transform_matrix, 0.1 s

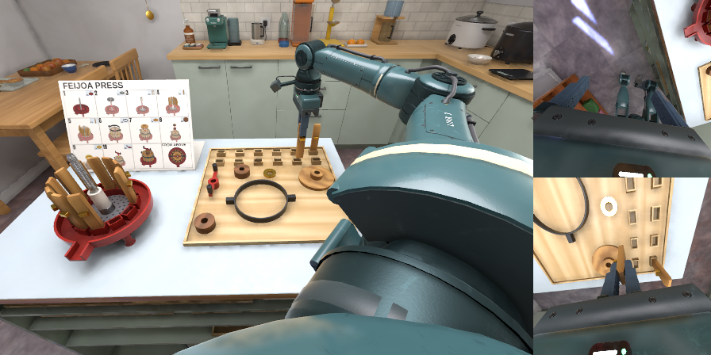R 400 -607 164, 0 -1 -100, 74 -68 1, 11. L 413 225 341, 0 0 -100, 0 -100 0, 110. Base. Head -50 41. Camera 84 -64 511, 49 -58 -66, -76 -65 0
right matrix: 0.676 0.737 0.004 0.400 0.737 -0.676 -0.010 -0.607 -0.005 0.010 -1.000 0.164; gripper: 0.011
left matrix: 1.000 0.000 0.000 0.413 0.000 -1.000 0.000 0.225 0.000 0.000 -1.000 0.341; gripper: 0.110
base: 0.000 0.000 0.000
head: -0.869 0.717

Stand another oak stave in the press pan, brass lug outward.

right matrix: 0.616 0.788 -0.001 0.420 0.788 -0.616 -0.003 -0.550 -0.003 0.001 -1.000 0.169; gripper: 0.006
head: -0.867 0.717
